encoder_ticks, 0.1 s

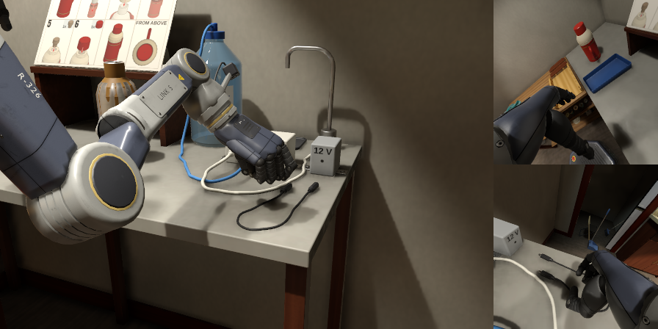R joints 66 36 -52 81 -13 -93 104, 443 -564 47, 29 -16 -94, -43 -90 2, 11, tips 17 28 106, 17 66 108, 6 43 74, -10 40 66, -22 40 59. L joints -73 95 69 55 -118 -104 78, 480 -64 313, 2 -3 -100, -35 -93 3, 96, tips 15 12 123, 21 -106 124, 4 -106 125, -13 -107 122, -28 -104 102. Torso joints 600. Camera -266 -561 331, 94 5 -34, 5 -100 0
2795,2459,1452,2968,1901,986,3227,11,17,28,106,17,66,108,6,43,74,-10,40,66,-22,40,59,1215,3126,2831,2673,705,866,2932,96,15,12,123,21,-106,124,4,-106,125,-13,-107,122,-28,-104,102,600

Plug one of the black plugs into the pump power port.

2811,2441,1451,2961,1890,1009,3226,11,17,28,106,17,66,108,6,43,74,-10,40,66,-21,40,59,1215,3126,2831,2672,705,867,2933,96,15,12,123,21,-106,124,4,-106,125,-13,-107,122,-28,-104,102,600
